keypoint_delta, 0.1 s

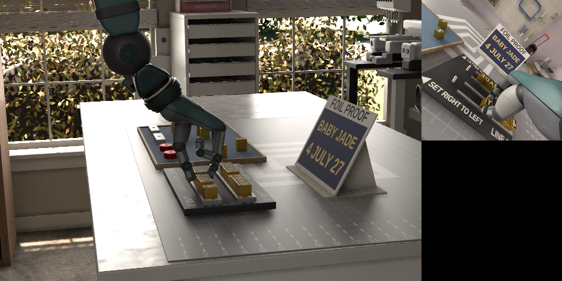R -21 305 1126, 0 100 1, 98 0 18, 7, tips 16 30 124, 16 60 125, 7 44 63. Base. Camera 348, 0 22 98, 100 2 0

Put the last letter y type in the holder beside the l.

R501502498506499502492499499t501513496i502488496m500500500 B500500500
